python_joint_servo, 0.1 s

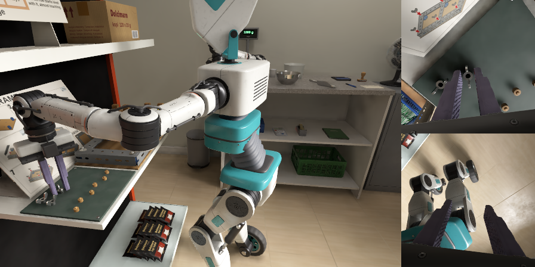R joints 101 81 -74 131 -52 110 -91, 231 -294 107, -26 14 -96, -49 -87 0, 56. L joints 84 96 -77 86 91 -97 -23, 328 621 17, 0 -1 -100, -22 -98 1, 22. Torso joints 314. Base. Camera -322 892 435, 47 -79 -40, -86 -51 -1
right.servo_j([1.763, 1.417, -1.288, 2.284, -0.910, 1.928, -1.592])
right.gripper.move(0.056)
left.servo_j([1.469, 1.673, -1.345, 1.495, 1.580, -1.698, -0.397])
left.gripper.move(0.022)
torso.move(0.314)
base.move(0.000, 0.000, 0.000)

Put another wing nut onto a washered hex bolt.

left.servo_j([1.469, 1.674, -1.345, 1.497, 1.580, -1.698, -0.396])
left.gripper.move(0.000)
